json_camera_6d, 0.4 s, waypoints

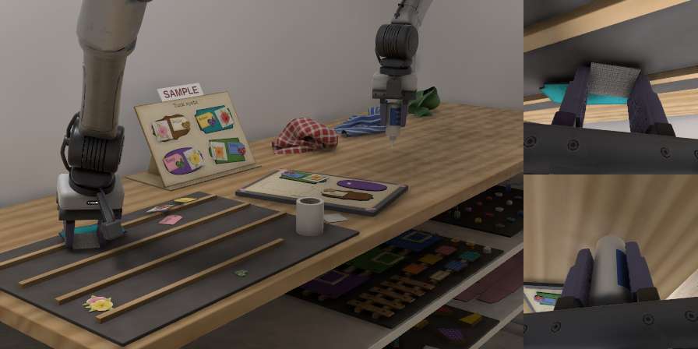R 294 -122 1713, 0 97 26, 98 6 -21, 31. L -283 94 1233, -23 79 57, -93 0 -37, 41. Base. Camera 441, 0 -97 -26
{"right": {"position": [0.294, -0.122, 1.713], "rotation": [0.221, -0.256, 0.941, 0.975, 0.056, -0.214], "gripper": 0.031}, "left": {"position": [-0.283, 0.094, 1.233], "rotation": [0.288, 0.611, -0.738, -0.930, -0.004, -0.367], "gripper": 0.041}, "base": [0.000, 0.000, 0.000]}

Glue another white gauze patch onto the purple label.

{"right": {"position": [0.293, -0.122, 1.713], "rotation": [0.226, -0.255, 0.940, 0.974, 0.057, -0.219], "gripper": 0.028}, "left": {"position": [-0.283, 0.084, 1.230], "rotation": [0.288, 0.610, -0.738, -0.930, -0.006, -0.368], "gripper": 0.039}, "base": [0.000, 0.000, 0.000]}
